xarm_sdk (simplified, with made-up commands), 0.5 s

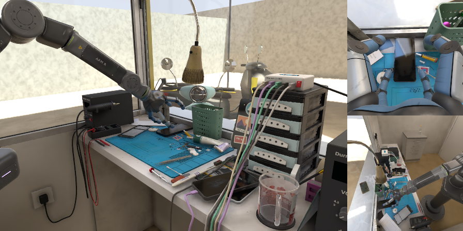R 545 567 89, 55 51 -66, 14 -84 -53, 112, tips 0 -64 146, 64 0 147, 0 64 147, -64 0 147. Camera 641 -450 361, -8 96 -26, 100 7 -3
arm.set_servo_cartesian([545.3, 567.5, 88.6, -141.1, -32.3, -13.5])
arm.set_gripper_position(636)
arm.move_thumb(0.0, -64.3, 146.5)
arm.move_index(63.8, 0.0, 146.7)
arm.move_middle(0.2, 64.0, 146.5)
arm.move_ring(-64.0, 0.0, 146.9)

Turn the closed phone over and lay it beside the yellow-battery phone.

arm.set_servo_cartesian([534.4, 557.7, 98.6, -139.9, -32.7, -14.2])
arm.set_gripper_position(705)
arm.move_thumb(0.0, -70.6, 146.5)
arm.move_index(70.4, 0.0, 146.8)
arm.move_middle(0.2, 70.4, 146.6)
arm.move_ring(-70.4, 0.0, 146.9)
